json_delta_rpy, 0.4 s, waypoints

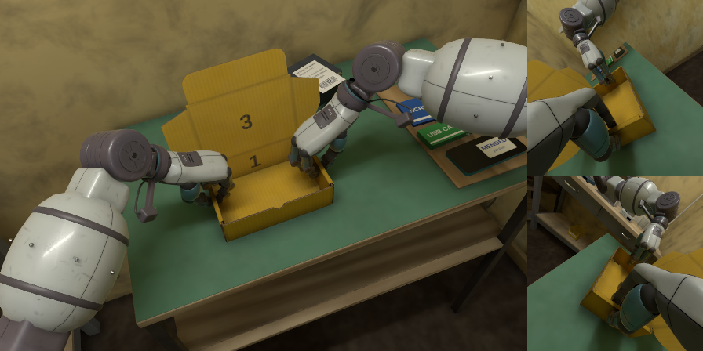R 734 -9 56, 13 2 -99, -13 99 0, 4, tips 21 43 153, 30 67 155, 6 68 154. L 712 216 56, 15 0 -99, -30 95 -4, 0, tips 20 -46 150, 25 -68 151, 9 -56 78. Base. Camera 197 147 710, 64 -5 -77, -20 -97 -10

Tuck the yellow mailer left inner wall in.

{"right": {"position": {"x": 1.2, "y": 1.5, "z": -0.5}, "grip": 0.00, "thumb": {"thumb_x": 2.7, "thumb_y": 19.6, "thumb_z": -6.0}, "index": {"index_x": -0.6, "index_y": -12.1, "index_z": -5.1}, "middle": {"middle_x": 0.2, "middle_y": -5.3, "middle_z": -2.6}}, "left": {"position": {"x": 0.6, "y": 3.7, "z": -4.3}, "rotation": {"roll": -6.9, "pitch": -2.1, "yaw": -0.9}, "thumb": {"thumb_x": 5.2, "thumb_y": -24.6, "thumb_z": -9.6}, "index": {"index_x": 3.9, "index_y": 20.8, "index_z": -9.6}, "middle": {"middle_x": 0.0, "middle_y": 0.6, "middle_z": 0.3}}, "base": {"forward": 0.0, "left": -0.1, "turn_left": 0.0}}
